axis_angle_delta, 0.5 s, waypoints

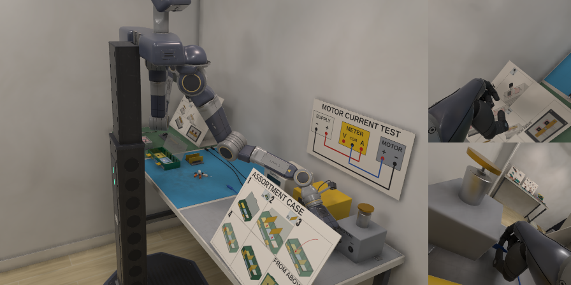R 411 -666 29, 6 -17 -98, -4 -98 17, 0, tips 18 36 105, 19 56 107, 7 45 62, -10 43 56, -22 41 51. L 360 443 262, 26 22 -94, -96 4 -26, 12, tips 17 -28 106, 17 -66 108, 6 -43 74, -10 -41 66, -22 -39 59. Base. Camera -425 -1477 811, 40 84 -36, 91 -42 4

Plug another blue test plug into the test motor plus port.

right position: 0.3 0.0 0.0; thumb: 0.3 1.8 -0.9; index: 0.4 -2.0 -1.5; middle: 0.0 0.0 0.0; ring: 0.0 0.0 0.0; little: 0.0 0.0 0.0
left position: 0.0 0.0 0.0; rotation: -1.00 -0.07 0.00 0.1; gripper: 1.3; thumb: 0.0 0.1 0.1; index: 0.0 -0.1 0.0; middle: 0.0 0.0 0.0; ring: 0.0 0.0 0.0; little: 0.0 -0.1 -0.1
base: 0.0 0.0 0.0
